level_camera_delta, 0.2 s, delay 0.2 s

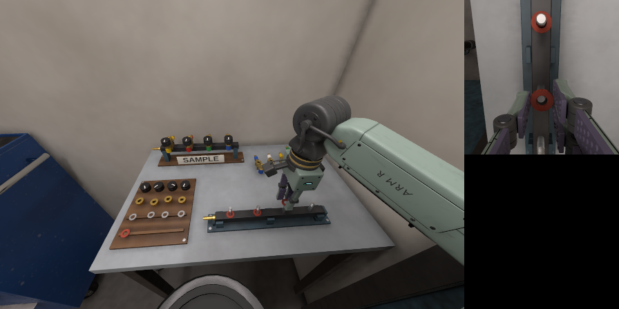R 152 370 248, -1 100 0, -7 0 100, 22. Base. Camera 467, 0 64 77, 100 0 0

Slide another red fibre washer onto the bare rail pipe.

R502509499500500500498 B500500500
